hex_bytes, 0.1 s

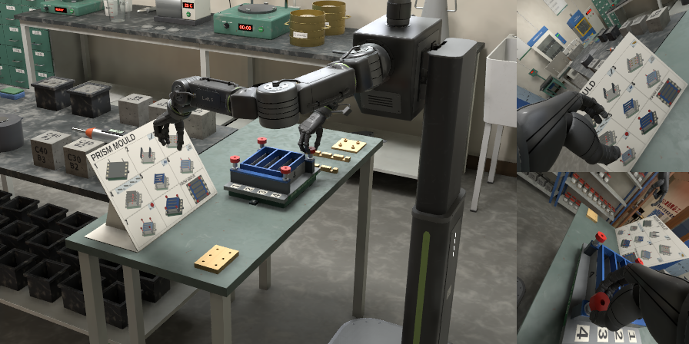R 165 894 2167, -1 100 1, -80 0 -60, 23, tips 12 22 104, 20 57 105, 5 59 105, -9 36 47, -18 35 43. L -241 733 1825, 0 100 1, 72 0 -69, 44, tips 12 -11 104, 20 -68 105, 5 -67 105, -8 -34 56, -18 -33 50. Base. Camera 1815, 0 41 91, 100 1 0

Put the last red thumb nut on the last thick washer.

8067FE80180180A9ACE6F800800800800800800800800800800800800800800800800800800800800800748800800800800800800800800800800800800800800800800800800
